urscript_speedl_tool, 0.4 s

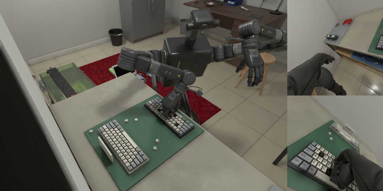R 134 715 666, 0 100 0, -80 -1 -60, 4, tips 17 32 107, 18 59 108, 6 44 69, -10 40 61, -22 39 56. L 481 511 724, 0 100 0, -13 0 99, 96, tips 15 12 123, 21 -106 124, 4 -106 125, -13 -107 122, -28 -104 102. Base. Camera 754, -1 65 76, 100 2 0

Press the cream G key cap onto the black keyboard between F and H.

speedl(in_tool([0.000, 0.001, 0.017, 0.07, 0.05, 0.00]), a=5) # right
rq_move(255) # right
set_thumb([0.000, 0.000, 0.000]) # right
set_index([0.000, 0.000, 0.000]) # right
set_middle([0.000, 0.000, 0.000]) # right
set_ring([0.000, 0.000, 0.000]) # right
set_little([0.000, 0.000, 0.000]) # right
speedl(in_tool([0.000, 0.000, 0.000, 0.00, 0.00, 0.00]), a=5) # left
rq_move(0) # left
set_thumb([0.000, 0.000, 0.000]) # left
set_index([0.000, 0.000, 0.000]) # left
set_middle([0.000, 0.000, 0.000]) # left
set_ring([0.000, 0.000, 0.000]) # left
set_little([0.000, 0.000, 0.000]) # left
set_base([0.000, 0.000, 0.000])
